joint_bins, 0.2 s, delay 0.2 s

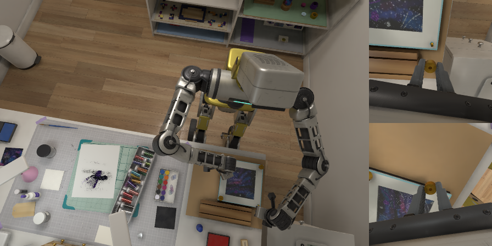R joints 96 12 -116 105 90 -65 -31, 356 -8 70, 0 -1 -100, -84 -54 1, 23. L joints 60 32 -58 75 62 -96 26, 529 218 70, 0 0 -100, 14 99 0, 23. Torso joints 385. Base. Camera 485 -182 1145, -30 -4 -95, -19 98 1

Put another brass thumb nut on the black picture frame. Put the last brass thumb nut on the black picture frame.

125 116 129 133 124 127 98 0 123 131 130 135 127 128 168 0 131 128 128 128
